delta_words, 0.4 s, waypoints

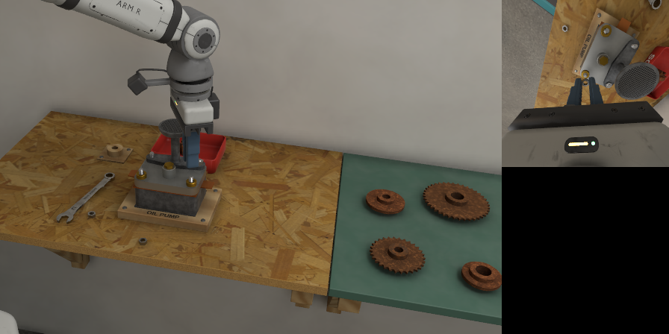R -72 550 897, 0 100 -1, -32 1 95, 12. Camera 685, 3 53 85, 100 -6 0

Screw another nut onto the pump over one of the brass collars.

R right 1 down 5 tipaway 0 close 2
